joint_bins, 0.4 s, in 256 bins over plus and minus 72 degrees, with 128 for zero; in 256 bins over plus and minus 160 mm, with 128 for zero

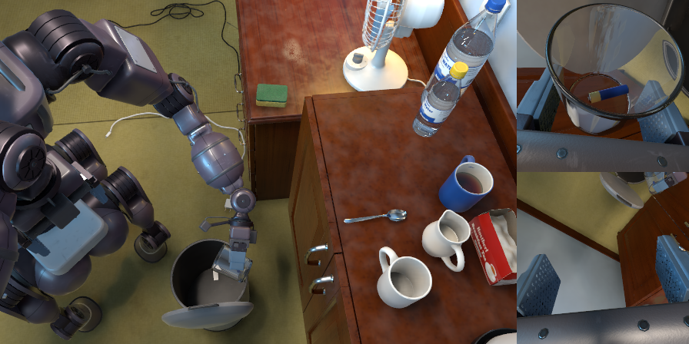R joints 128 42 -60 123 -68 98 -68, 458 32 1104, 0 0 -100, 0 100 0, 94. L joints 20 34 -15 81 107 -39 3, 555 250 523, 48 -75 -46, -38 30 -88, 75. Torso joints 120. Camera 817 31 1656, -31 37 -88, 77 64 0

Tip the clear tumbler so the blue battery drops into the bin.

128 128 128 128 128 128 128 255 130 107 147 108 139 110 52 175 128
